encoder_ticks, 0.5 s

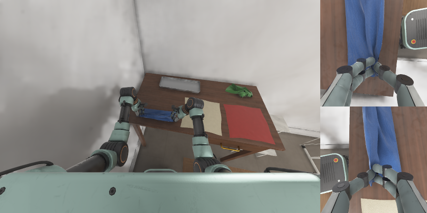R joints 10 -8 91 17 -92 12, 510 -94 873, 15 42 -89, 98 -18 8, 0, tips 0 -6 144, 12 6 146, -12 6 146. L joints 22 -8 79 2 -97 -8, 549 142 873, 5 -17 -98, -98 18 -8, 0, tips 0 8 147, 12 -5 148, -12 -6 147. Torso joints 807. Base. Head 0 55. Camera 127 0 1558, 57 0 -82, 0 -100 0
2165,1961,3087,2245,1006,2188,0,0,-6,144,12,6,146,-12,6,146,2301,1960,2942,2076,940,1958,0,0,8,147,12,-5,148,-12,-6,147,807,0,0,2048,2049,2673

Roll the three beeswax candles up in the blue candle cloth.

2076,1972,3145,2297,1104,2130,0,0,-2,142,12,2,144,-12,3,144,2210,1959,3035,2079,1013,1934,0,0,-3,142,12,4,144,-12,1,144,807,0,0,2048,2049,2673
